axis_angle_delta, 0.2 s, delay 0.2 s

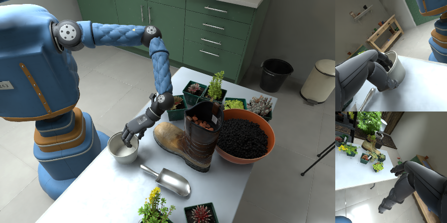R 431 31 492, 0 0 -100, 100 0 0, 96, tips 17 -13 122, 29 106 124, 6 107 125, -18 107 121. L 409 421 65, 6 -23 -97, -26 94 -24, 38, tips 17 -19 123, 26 -74 124, 6 -74 124, -15 -74 121. Camera 989 428 823, -67 16 -73, 25 97 -1

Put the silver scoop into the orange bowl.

right position: 0.0 0.0 0.0; rotation: 0.71 -0.71 -0.02 0.1
left position: 0.3 1.0 6.2; rotation: 0.63 -0.30 0.72 0.7; gripper: 7.7; thumb: 0.0 2.2 0.0; index: 0.2 -2.2 0.0; middle: 0.0 -2.2 0.0; ring: -0.2 -2.1 0.0
